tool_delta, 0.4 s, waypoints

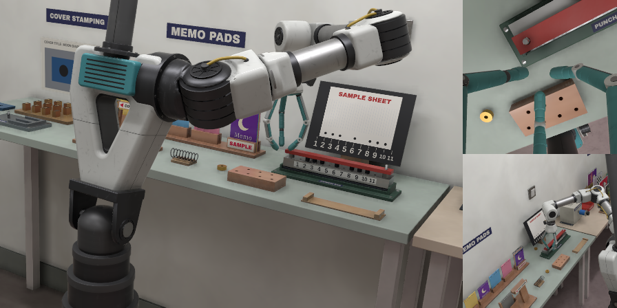R 168 438 1664, 2 100 3, 7 3 -100, 31, tips 0 -23 199, 19 11 199, -18 11 199. Base. Camera 530, 2 27 96, 100 -7 0

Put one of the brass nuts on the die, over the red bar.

R389471528498498444508t500497501i504502501m496502501 B500500500
